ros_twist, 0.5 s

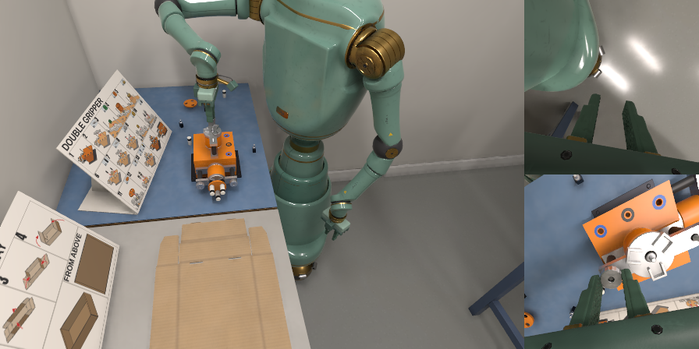R 359 -132 977, 1 0 -100, 69 72 0, 25. L 74 282 483, 0 0 -100, 2 100 0, 30. Base. Camera 833 675 1638, -47 -52 -71, -77 64 3

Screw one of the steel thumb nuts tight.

right_twist: {linear: {x: 0.000, y: 0.001, z: 0.000}, angular: {x: -0.01, y: 0.01, z: 0.00}}
right_gripper: {position: 0.040}
left_twist: {linear: {x: 0.000, y: 0.000, z: 0.000}, angular: {x: 0.00, y: 0.00, z: 0.00}}
left_gripper: {position: 0.030}
cmd_vel: {linear: {x: 0.000, y: 0.000}, angular: {z: 0.000}}
